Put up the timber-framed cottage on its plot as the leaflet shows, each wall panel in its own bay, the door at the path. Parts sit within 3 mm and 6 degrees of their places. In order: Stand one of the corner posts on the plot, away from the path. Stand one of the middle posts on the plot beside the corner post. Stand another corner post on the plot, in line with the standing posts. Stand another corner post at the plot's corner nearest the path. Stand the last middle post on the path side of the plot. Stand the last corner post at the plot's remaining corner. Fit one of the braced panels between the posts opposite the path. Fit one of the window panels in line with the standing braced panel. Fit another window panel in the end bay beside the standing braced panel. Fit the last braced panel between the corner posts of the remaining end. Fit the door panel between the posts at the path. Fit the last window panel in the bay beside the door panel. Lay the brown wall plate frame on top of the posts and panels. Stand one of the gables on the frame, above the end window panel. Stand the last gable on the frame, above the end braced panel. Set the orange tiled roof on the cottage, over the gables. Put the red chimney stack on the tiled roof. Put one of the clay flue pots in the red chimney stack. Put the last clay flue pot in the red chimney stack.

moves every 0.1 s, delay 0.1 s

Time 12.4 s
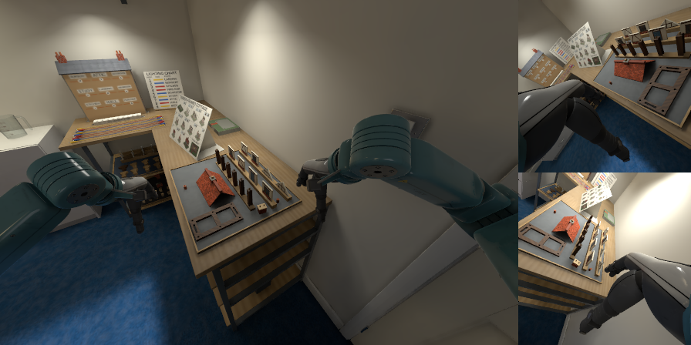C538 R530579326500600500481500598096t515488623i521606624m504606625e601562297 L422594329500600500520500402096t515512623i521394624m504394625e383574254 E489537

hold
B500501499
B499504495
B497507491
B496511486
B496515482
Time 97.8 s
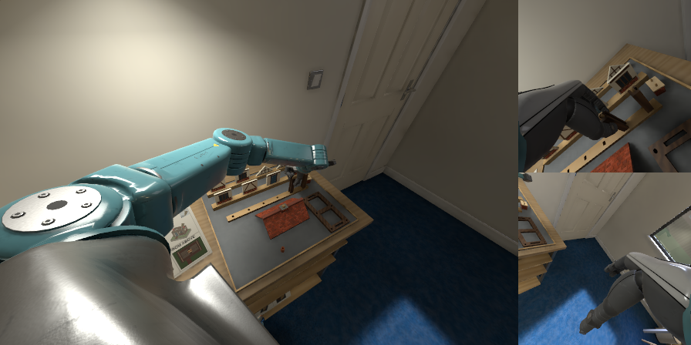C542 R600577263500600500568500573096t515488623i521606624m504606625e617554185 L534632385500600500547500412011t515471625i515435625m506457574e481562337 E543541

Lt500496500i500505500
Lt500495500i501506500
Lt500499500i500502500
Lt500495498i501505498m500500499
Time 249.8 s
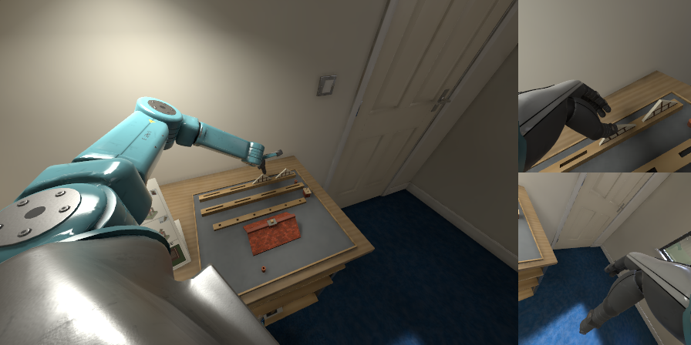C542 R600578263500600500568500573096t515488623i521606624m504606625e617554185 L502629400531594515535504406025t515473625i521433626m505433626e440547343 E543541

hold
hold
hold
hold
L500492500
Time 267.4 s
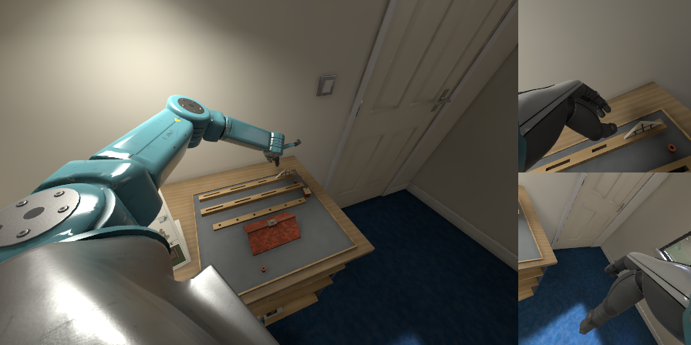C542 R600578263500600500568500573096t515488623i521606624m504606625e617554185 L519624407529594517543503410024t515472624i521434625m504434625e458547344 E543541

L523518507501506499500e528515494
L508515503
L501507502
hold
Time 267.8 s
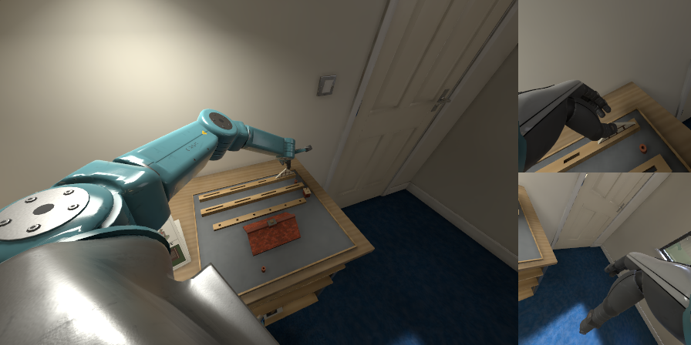C542 R600578263500600500568500573096t515488623i521606624m504606625e617554185 L531631410531594515535504406024t515472624i521434625m504434625e471554342 E543541

L500500500
hold
hold
hold
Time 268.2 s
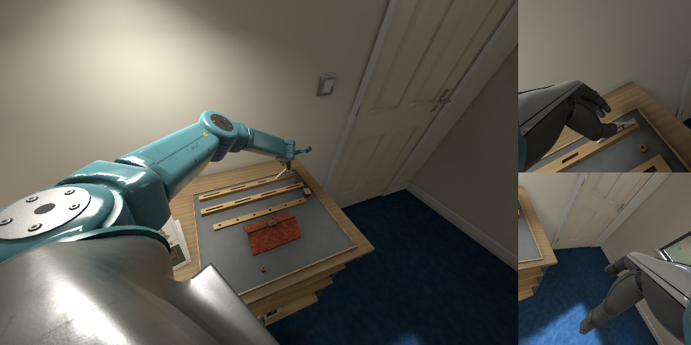C542 R600578263500600500568500573096t515488623i521606624m504606625e617554185 L531631411531594516535504406024t515472624i521434625m504434625e471554342 E543541

L499507500
L499514500
L500519500500500501500
L500521501
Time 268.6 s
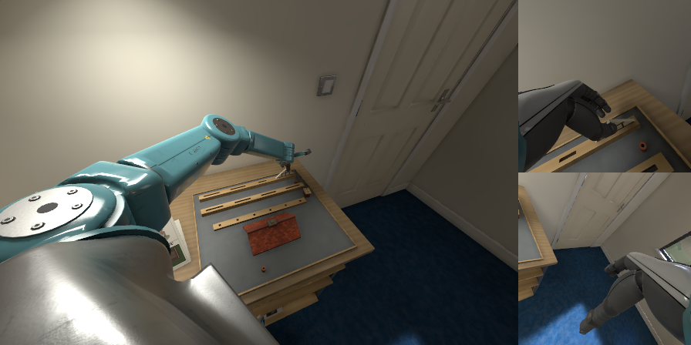C542 R600578263500600500568500573096t515488623i521606624m504606625e617554185 L530635411531594516535504406024t515472624i521434625m504434625e472556341 E543541

L500519500
L499515500
L500509500
hold
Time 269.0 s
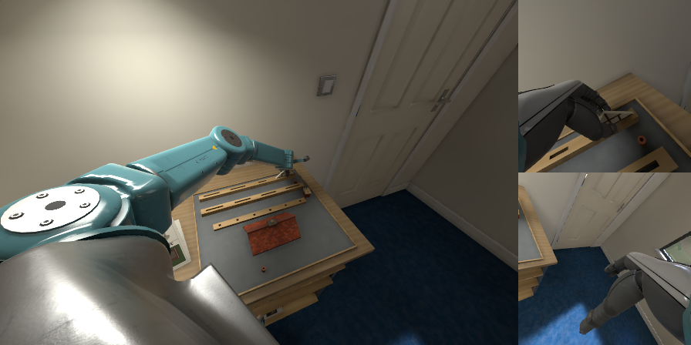C542 R600578263500600500568500573096t515488623i521606624m504606625e617554185 L530643411530594515535504406024t515472624i521434625m504434625e476562339 E543541

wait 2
Lt501494500i500505500m500505500
hold
Li500505500
Lt500496500i500506500m500505500
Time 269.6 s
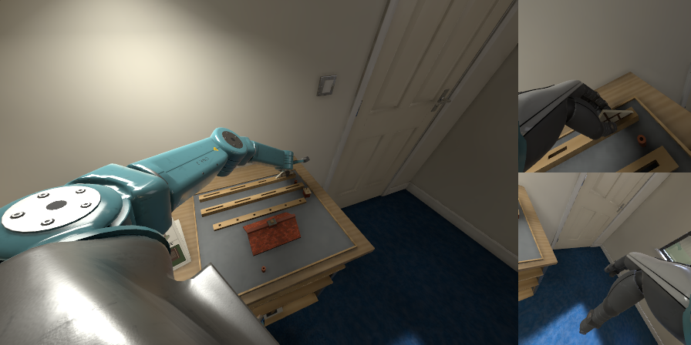C542 R600578263500600500568500573096t515488623i521606624m504606625e617554185 L530643411530594516535504406017t515469624i521437626m504437625e476563338 E543541

Lt500496500i500505500m500505500
Li500506500m500505500
Lt500496500i500506500m500505500
Lt500496500i500506500m500505500
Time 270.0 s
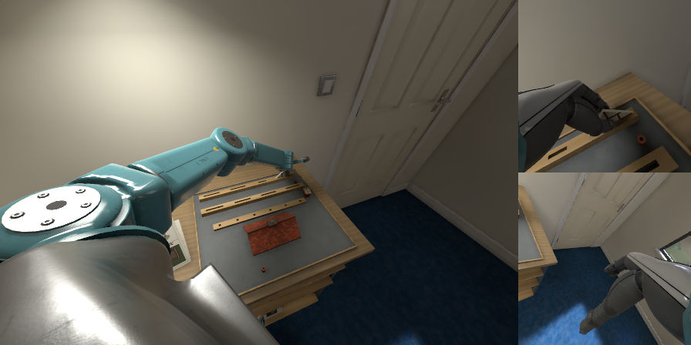C542 R600578263500600500568500573096t515488623i521606624m504606625e617554185 L530643411530594516535504406006t515464624i521443626m504442625e476563338 E543541

Lt500501500i500502499m500505500
Lt500497499i500504499m501501500
Lt500492497i500506498m501501499
Lt501485495i500508497m501502498
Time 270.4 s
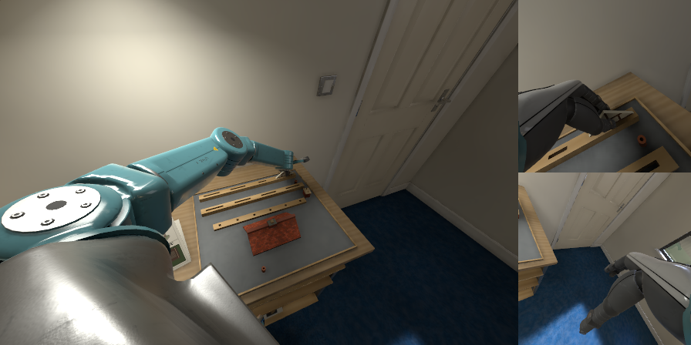C542 R600578263500600500568500573096t515488623i521606624m504606625e617554185 L530643411530594516535504406004t515465625i521446626m504446626e476563338 E543541

L500495500t501485495i499509496m500503498
L500485500i499510496m500504498
L500478500
L500476500
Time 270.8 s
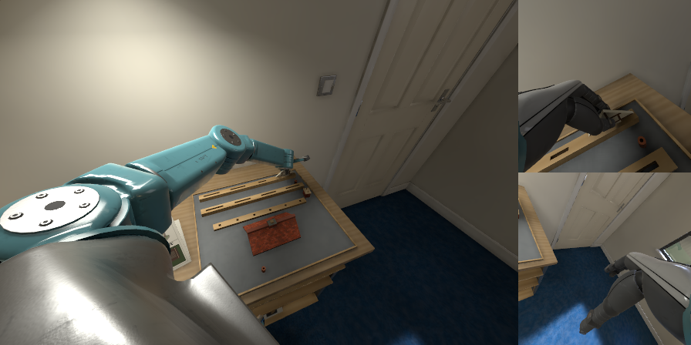C542 R600578263500600500568500573096t515488623i521606624m504606625e617554185 L530640411530594516535504406001t515463624i521447626m504446625e475561339 E543541

L499482500e494485505
L500491500
hold
hold
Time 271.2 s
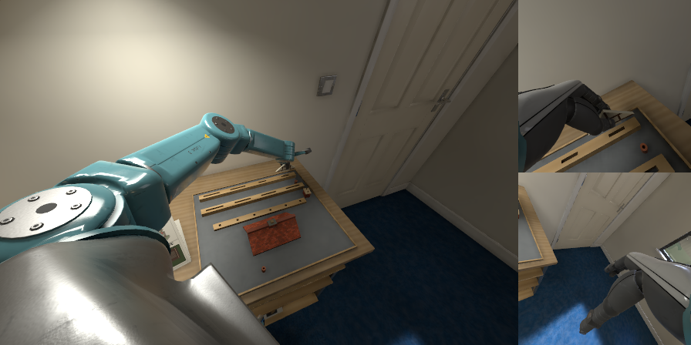C542 R600578263500600500568500573096t515488623i521606624m504606625e617554185 L530633411531594516535504406001t515463624i521447626m504446625e472555341 E543541

hold
hold
L491499498500498500500
L481497496500495500500
L467494494500491499500
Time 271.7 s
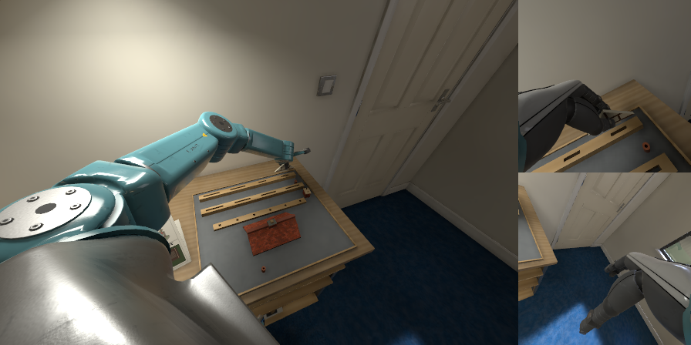C542 R600578263500600500568500573096t515488623i521606624m504606625e617554185 L528633410530594516537504407001t515463624i521447626m504446625e471555342 E543541

L456492492500488500500
L449491490500486500500e460485505
L448491489499486500500t503486495e460486502
L448492488499486500500e460489499
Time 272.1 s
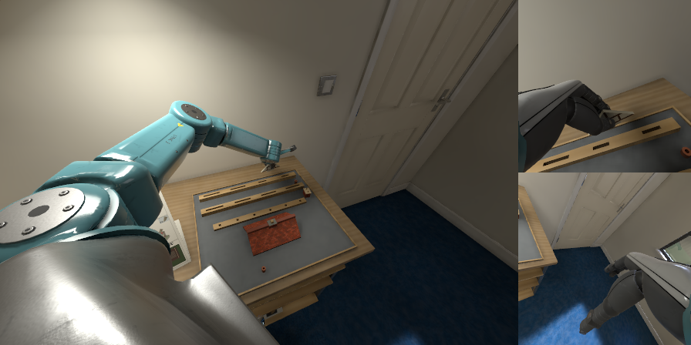C542 R600578263500600500568500573096t515488623i521606624m504606625e617554185 L509629407527594522553504415001t515463624i521447626m504446625e456549344 E543541

L448491488500486500500
L448492487500485500500e458498493
L448491488499485500500
L448492488499485501500
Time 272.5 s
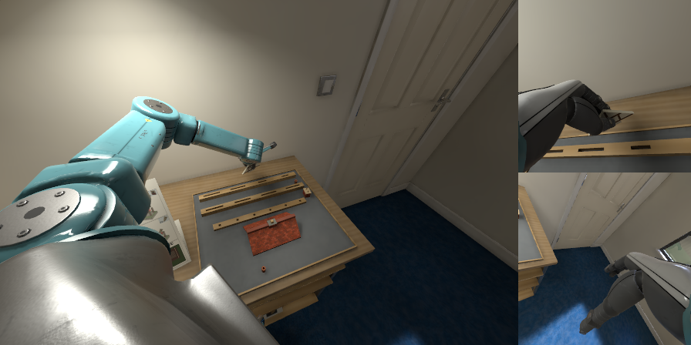C542 R600578263500600500568500573096t515488623i521606624m504606625e617554185 L486625402523594527569504428001t516462624i521447626m504446625e438546343 E543541

L448492488500486501500
L449492487500486500500
L449492487500486500500
L449492487500486500500
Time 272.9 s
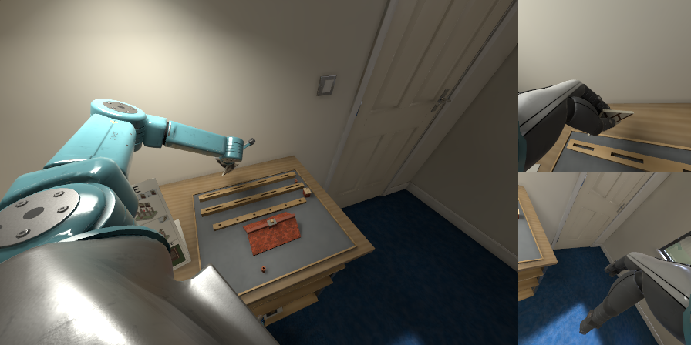C542 R600578263500600500568500573096t515488623i521606624m504606625e617554185 L464622396516594531583504444001t516462624i521447626m504446625e422545337 E543541

L448492486499486500500
L449492486499485501500
L449493486500486501500
L449493486500486500500
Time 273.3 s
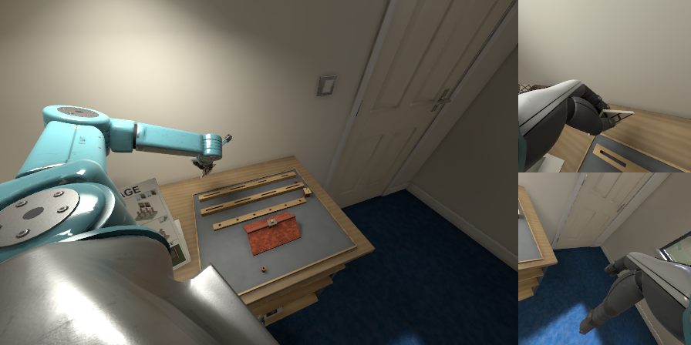C542 R600578263500600500568500573096t515488623i521606624m504606625e617554185 L442618391509594533593504463001t516462624i521447626m504446625e408545329 E543541

L449493486500486500500
L449493486500486500500
Re500499500 L449493485500487500500e477503472
L449493485500487501500e479504472
